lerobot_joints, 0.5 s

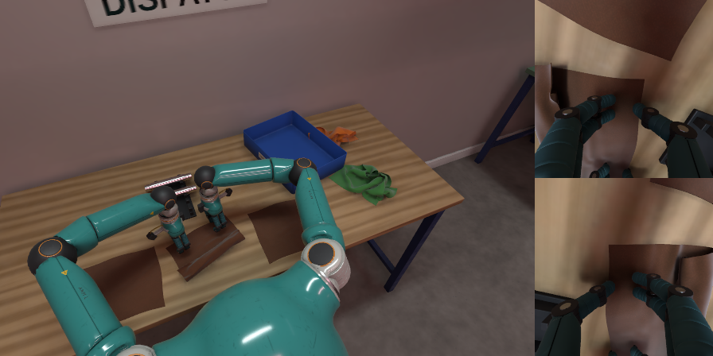R joints 100 54 -68 101 89 -92 -120, 499 -113 20, 0 -1 -100, -99 -16 0, 23, tips 0 -21 145, 12 19 147, -12 19 147. L joints 119 44 -90 96 -79 77 86, 484 28 23, -1 0 -100, 99 16 -1, 23, tips 0 21 145, 12 -19 146, -12 -19 146. Torso joints 412. Base. Camera -181 104 977, 58 -37 -72, -53 -85 1
{"right_j1.pos": 100.2, "right_j2.pos": 53.5, "right_j3.pos": -67.9, "right_j4.pos": 101.0, "right_j5.pos": 88.9, "right_j6.pos": -91.8, "right_j7.pos": -119.9, "right_grip.pos": 18, "right_thumb_x.pos": 0.0, "right_thumb_y.pos": -20.5, "right_thumb_z.pos": 145.3, "right_index_x.pos": 11.5, "right_index_y.pos": 19.3, "right_index_z.pos": 146.7, "right_middle_x.pos": -11.5, "right_middle_y.pos": 19.5, "right_middle_z.pos": 146.8, "left_j1.pos": 119.2, "left_j2.pos": 43.8, "left_j3.pos": -90.0, "left_j4.pos": 96.5, "left_j5.pos": -79.1, "left_j6.pos": 77.3, "left_j7.pos": 85.5, "left_grip.pos": 18, "left_thumb_x.pos": 0.0, "left_thumb_y.pos": 20.8, "left_thumb_z.pos": 144.9, "left_index_x.pos": 11.5, "left_index_y.pos": -19.0, "left_index_z.pos": 146.5, "left_middle_x.pos": -11.5, "left_middle_y.pos": -19.2, "left_middle_z.pos": 146.4, "t1.pos": 411.5, "forward.pos": 0.0, "left.pos": 0.0, "turn_left.pos": 0.0}

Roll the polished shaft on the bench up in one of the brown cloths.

{"right_j1.pos": 99.5, "right_j2.pos": 53.6, "right_j3.pos": -68.2, "right_j4.pos": 101.6, "right_j5.pos": 88.3, "right_j6.pos": -91.3, "right_j7.pos": -119.6, "right_grip.pos": 18, "right_thumb_x.pos": 0.0, "right_thumb_y.pos": -20.9, "right_thumb_z.pos": 145.4, "right_index_x.pos": 11.5, "right_index_y.pos": 19.4, "right_index_z.pos": 146.0, "right_middle_x.pos": -11.5, "right_middle_y.pos": 19.8, "right_middle_z.pos": 146.1, "left_j1.pos": 118.6, "left_j2.pos": 43.5, "left_j3.pos": -90.3, "left_j4.pos": 96.4, "left_j5.pos": -79.7, "left_j6.pos": 76.8, "left_j7.pos": 85.6, "left_grip.pos": 19, "left_thumb_x.pos": 0.0, "left_thumb_y.pos": 20.8, "left_thumb_z.pos": 145.9, "left_index_x.pos": 11.5, "left_index_y.pos": -19.1, "left_index_z.pos": 146.3, "left_middle_x.pos": -11.5, "left_middle_y.pos": -19.8, "left_middle_z.pos": 146.4, "t1.pos": 411.3, "forward.pos": 0.0, "left.pos": 0.0, "turn_left.pos": 0.0}
